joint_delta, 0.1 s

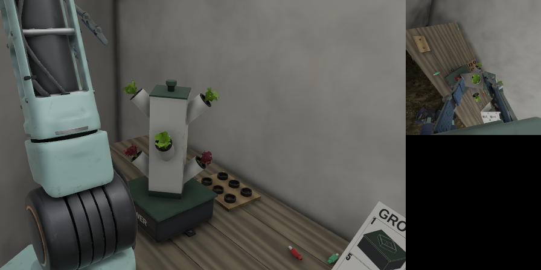R joints -58 18 -4 80 -43 83 14, 474 299 481, 57 -38 -73, 50 -54 68, 53. Torso joints 333. Base. Camera -274 -248 653, 87 29 -40, 34 -94 7

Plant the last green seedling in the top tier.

done
